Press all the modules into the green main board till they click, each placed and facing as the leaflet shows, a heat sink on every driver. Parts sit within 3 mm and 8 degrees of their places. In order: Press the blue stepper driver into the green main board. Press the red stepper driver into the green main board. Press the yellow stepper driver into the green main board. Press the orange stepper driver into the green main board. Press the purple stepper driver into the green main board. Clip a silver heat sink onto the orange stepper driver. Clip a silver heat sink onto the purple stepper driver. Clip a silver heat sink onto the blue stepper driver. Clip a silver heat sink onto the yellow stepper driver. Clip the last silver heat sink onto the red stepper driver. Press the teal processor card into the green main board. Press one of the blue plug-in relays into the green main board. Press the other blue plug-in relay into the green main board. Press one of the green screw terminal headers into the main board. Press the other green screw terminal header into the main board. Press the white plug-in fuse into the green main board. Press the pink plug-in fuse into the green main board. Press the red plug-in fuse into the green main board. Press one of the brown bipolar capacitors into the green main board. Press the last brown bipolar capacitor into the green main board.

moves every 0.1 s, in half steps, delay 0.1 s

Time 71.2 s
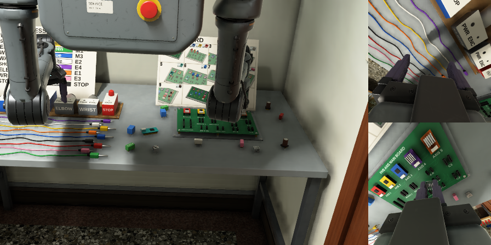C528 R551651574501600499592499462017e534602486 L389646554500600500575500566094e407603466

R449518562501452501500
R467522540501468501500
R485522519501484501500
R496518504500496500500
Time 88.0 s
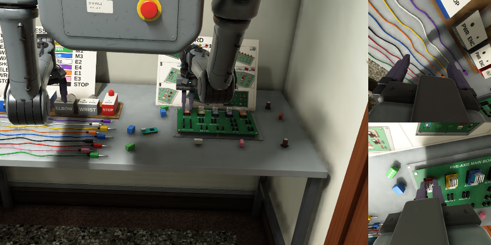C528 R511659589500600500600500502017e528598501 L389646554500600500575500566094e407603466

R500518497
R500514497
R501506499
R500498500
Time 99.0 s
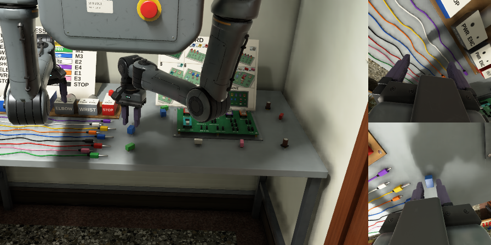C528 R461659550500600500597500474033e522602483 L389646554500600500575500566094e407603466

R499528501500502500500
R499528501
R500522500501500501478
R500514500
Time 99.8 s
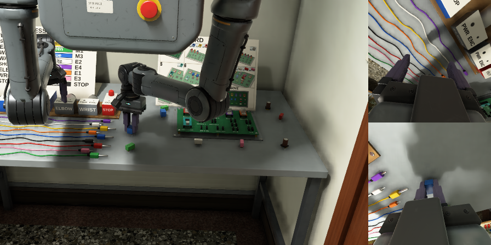C528 R461666550500600500596500473019e521602483 L389646554500600500575500566094e407603466

hold
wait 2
R503490500
R507476501
R523460508500496500500
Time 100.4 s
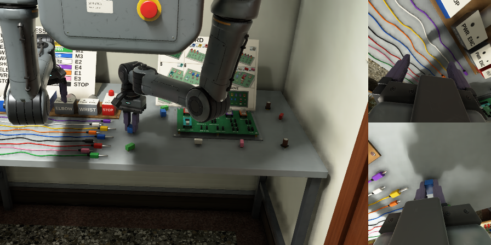C528 R461664550500600500596500473019e522602483 L389646554500600500575500566094e407603466

R543450516500494500500
R567452525500492500500
R584462530499490499500
R596478533499488499500
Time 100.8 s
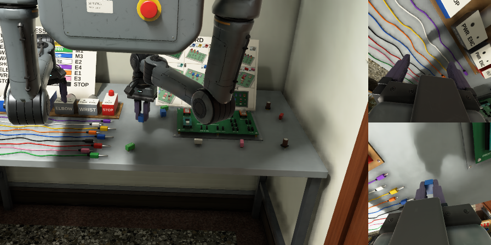C528 R473654554499600500598501479019e525603481 L389646554500600500575500566094e408603466

R600490537501486499500e508502486
R603498537501486499500e504502490
R601500536500488500500e504500498
R600500537500488500500
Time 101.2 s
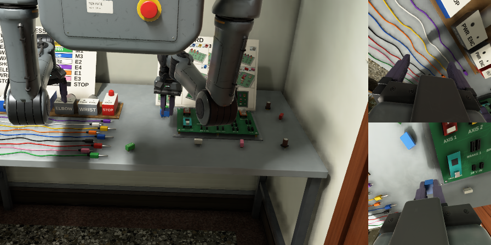C528 R495652562500600500599500489019e527603477 L389646554500600500575500566094e408603466

R600500537501486499500
R594504534501488499500
R584510530500490500500
R564518522499492499500
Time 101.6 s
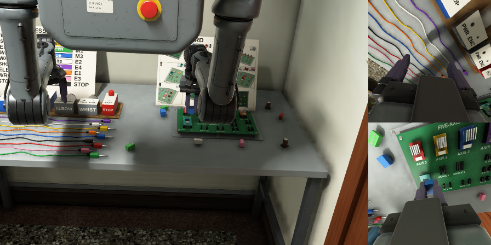C528 R517653569499600500600501498019e528603479 L389646554500600500575500566094e408603466

R541522514500494497500
R521522509
R507518501
R500508500
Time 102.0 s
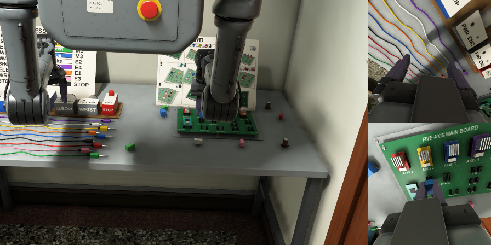C528 R525657572500600500600500502019e530602483 L389646554500600500575500566094e407603466

hold
R500500500
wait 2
R500504500
R499508501
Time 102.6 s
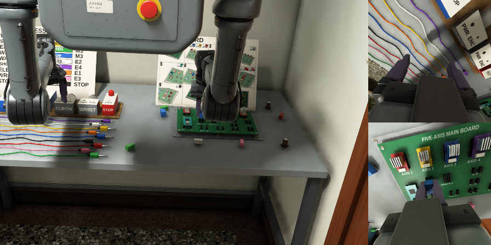C528 R525658572500600500600500502019e530603483 L389646554500600500575500566094e407603466

R499510501
R500512500
R501518499
R500522497499500501500
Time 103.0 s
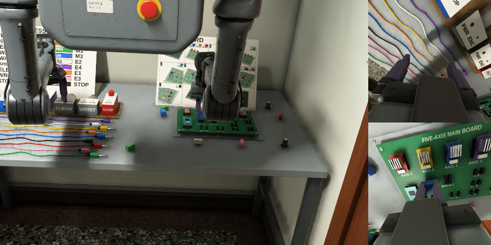C528 R525659573500600500600500502019e531602483 L389646554500600500575500566094e407603466

R501520496
R501514496
R500504497
R501496499500500500500
hold
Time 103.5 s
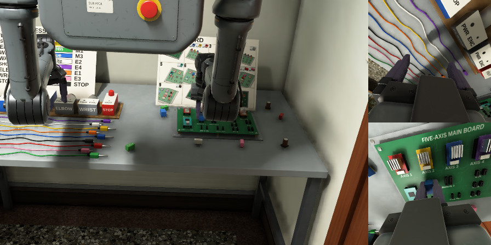C528 R525661573500600500600500502019e530602483 L389646554500600500575500566094e407603466

R500494500
hold
hold
R500496500500500500510
R500496500500500500508
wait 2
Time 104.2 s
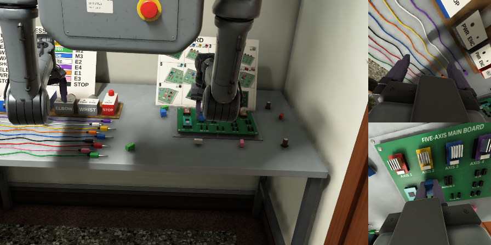C528 R525661573500600500600500502019e531602483 L389646554500600500575500566094e407603466

hold
hold
hold
R500502500
hold
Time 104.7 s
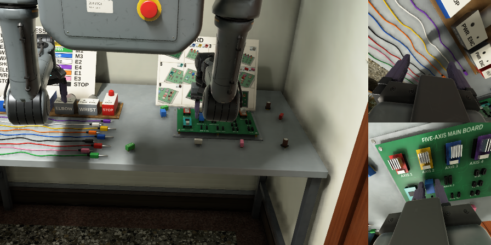C528 R525660573500600500600500502027e530602483 L389646554500600500575500566094e407603466

hold
hold
R501480499
R500462500
R496466502
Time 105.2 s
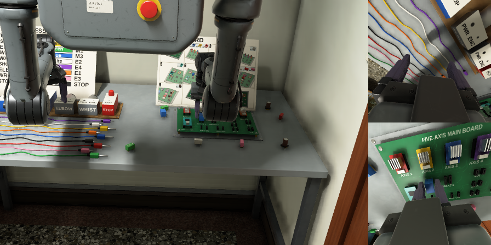C528 R525658573500600500600500502027e530602483 L389646554500600500575500566094e407603466

R489480503500498500506
R464490512500492500500
R434496526500486500500
R412498535500482500500
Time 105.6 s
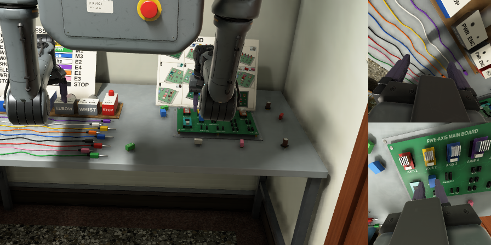C528 R521653574499600500600501505027e528602484 L389646553500600500575500566094e407603466

R401500538500480500500
R396500537500480500500
R400502535500480500500
R423508529500484500500
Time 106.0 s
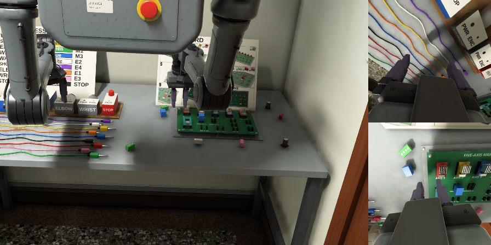C528 R500653582500600500598500519033e524599495 L389646554500600500575500566094e407603466

R450518518501490501500
R476526508
R493528502500498500500
R500518500
